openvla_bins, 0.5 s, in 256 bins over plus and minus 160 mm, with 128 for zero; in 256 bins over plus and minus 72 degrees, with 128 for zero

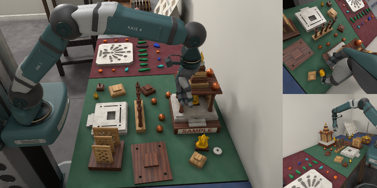R 157 29 789, 19 98 8, -15 -5 99, 41, tips 15 19 125, 24 75 125, 6 75 125. Base. Camera 766, -4 -75 -66

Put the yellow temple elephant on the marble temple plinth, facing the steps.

180 178 145 130 148 150 109 128 128 128 128 128 128 128 128 128 128 128 128
